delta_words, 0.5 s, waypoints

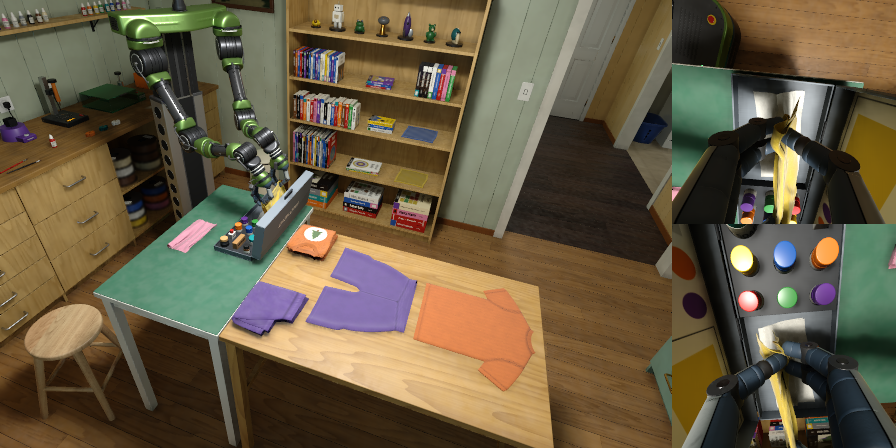R -267 973 1487, 0 100 0, -94 0 33, 0, tips 0 -5 142, 12 7 145, -12 7 145. L -211 973 1649, 0 100 0, 94 0 -33, 0, tips 0 4 142, 12 -8 145, -12 -7 145. Base. Camera 1895, 3 58 81, 100 -6 0

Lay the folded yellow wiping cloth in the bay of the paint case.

R right 27 down 14 near 10 tipaway 0t500519489i500485493m500484492 L right 25 down 14 near 9 tipaway 0t500482489i500516492m500516492 B500500500
